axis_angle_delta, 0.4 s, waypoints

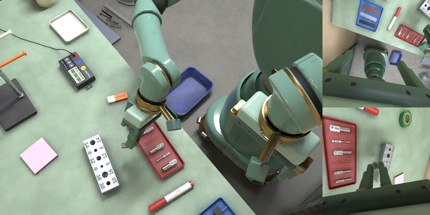R 627 -134 106, 53 7 -85, 83 15 53, 15. L 518 101 321, 0 0 -100, 0 -100 0, 110. Camera 758 107 837, -31 -32 -90, -72 69 0

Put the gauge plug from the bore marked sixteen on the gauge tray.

right position: -3.2 0.4 -0.9; rotation: -0.72 -0.12 0.68 25.4; gripper: 0.0
left position: 0.0 0.0 0.0
